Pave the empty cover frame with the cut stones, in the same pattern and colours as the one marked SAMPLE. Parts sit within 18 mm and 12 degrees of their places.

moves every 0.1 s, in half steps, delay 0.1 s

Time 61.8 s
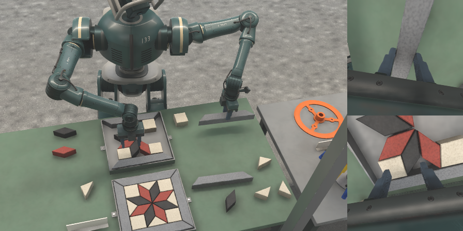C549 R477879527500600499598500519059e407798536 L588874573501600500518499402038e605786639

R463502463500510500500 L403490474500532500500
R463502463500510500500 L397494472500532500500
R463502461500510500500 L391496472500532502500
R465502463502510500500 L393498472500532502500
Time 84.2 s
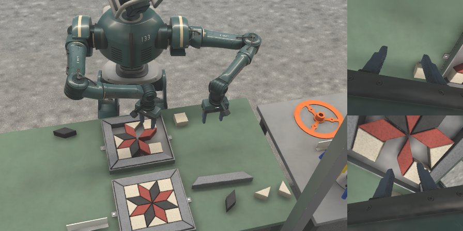C549 R495874554500600501414499552046e425797537 L569862553500600500403500477070e609800617

B485520471
B482525465
B480529460
B478532455
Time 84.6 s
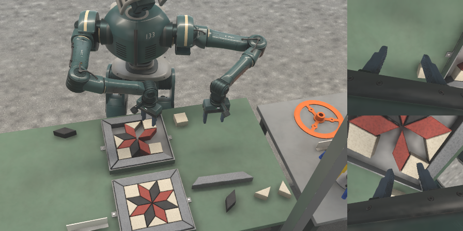C549 R496874559500600501419499559046e426797548 L571862552500600500401500485070e615800612

B476534452
B475536449
B474537447
B474537448
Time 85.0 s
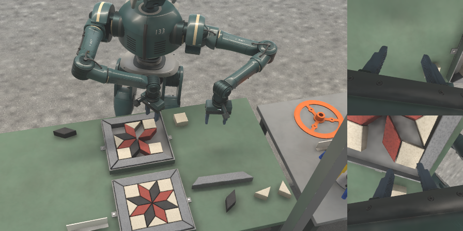C549 R500874568500600501429499570046e429797567 L573862550500600500400500500070e626801603

B474537449
B475536450
B477533453
B479530457
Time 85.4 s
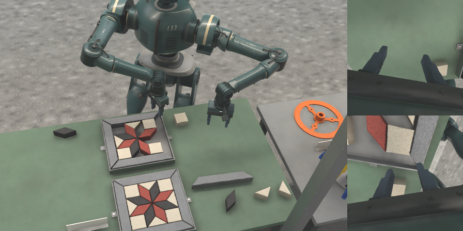C549 R505874575500600501439499579046e435797587 L575862547500600500401500514070e635801591

B481527462
B484523467
B487518474
B490513481
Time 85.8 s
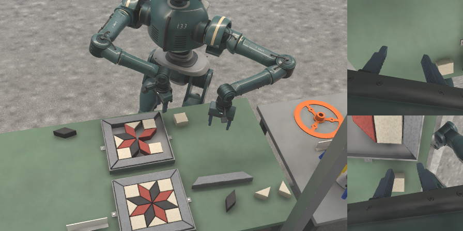C549 R511874581500600501450499586046e442797601 L576862545500600500404500526070e641801581

B494507489
hold
hold
hold
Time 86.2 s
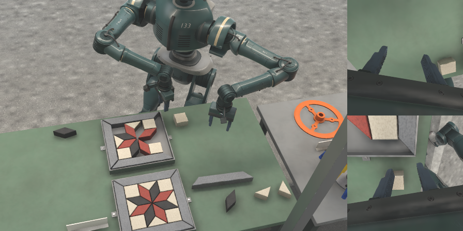C549 R513874583500600501454499589046e444797605 L576862544500600500405500531070e643800577

hold
hold
hold
R502500500
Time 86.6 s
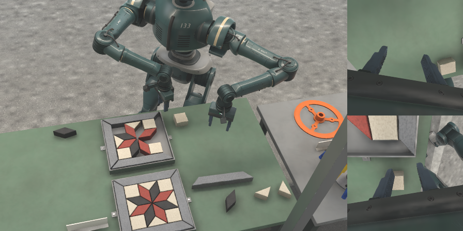C549 R513874583500600501454499589046e444797605 L576862544500600500405500531070e643800578

R510500498500502500500
R520502497500506500510
R534508495500510500500
R548514494500512500518
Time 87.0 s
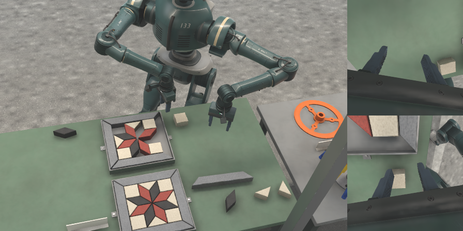C549 R516874583500600501457499590053e446798604 L576862544500600500405500531070e643800578

R560520492500514500500
R566526492500516500512
R560528492500514500500
R546524494500512500500
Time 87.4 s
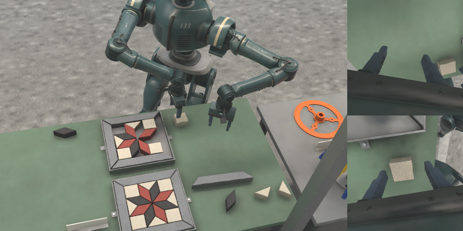C549 R529879581500600501467499594077e458802600 L576862544500600500405500531070e643800578

R532516495500510500500
R518510497498506498500
hold
R502502500500500500500
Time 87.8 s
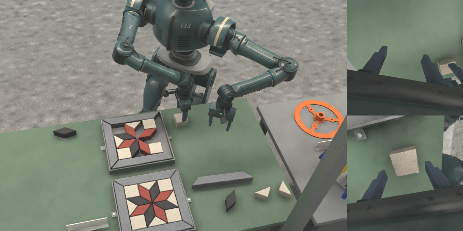C549 R535883580500600501473499596077e466805599 L576862544500600500405500531070e643800578

R500500500
hold
hold
hold
R500512500
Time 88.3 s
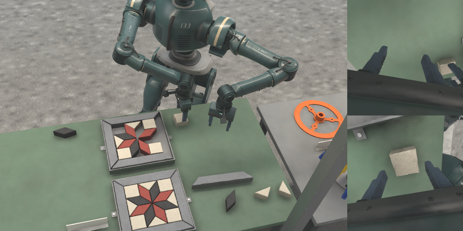C549 R535883580500600501473499596077e466805599 L576862544500600500405500531070e643800578

R500524500
R500528500
R500526500500500500491
R498522500
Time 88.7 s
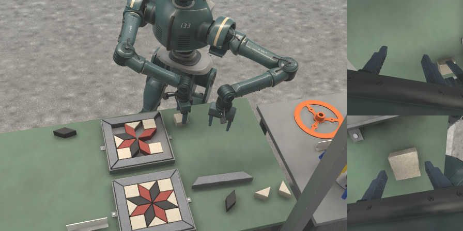C549 R535888580500600501473499596077e467808599 L576862544500600500405500531070e643800578

R500514500
R500506500
hold
R500500500
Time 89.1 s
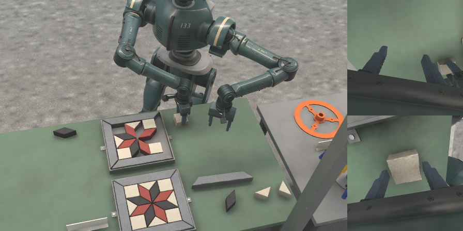C549 R535890580500600501473499596068e467810599 L576862544500600500405500531070e643800578

R500500500500500500477
hold
hold
hold
hold
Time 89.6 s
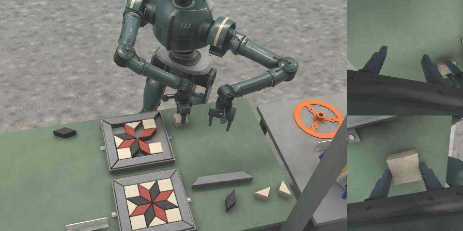C549 R535890580500600501473499596057e467810599 L576862544500600500405500531070e643800578

hold
R500486500 L508500492500496500500
R500468500 L517500483498494500496
R498450498 L529502471498490502500
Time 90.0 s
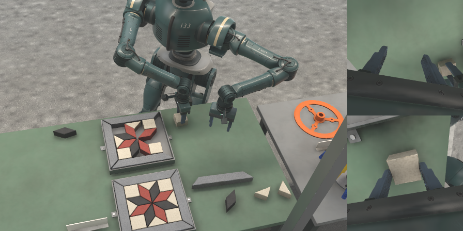C549 R535888580500600501473499596057e467809599 L577862542500600500404500529070e643800578

R494438498 L542504459496486502496
R480442495 L554506450496482500500
R464456491 L560510442496482500497
R445474484 L566512436496482502500
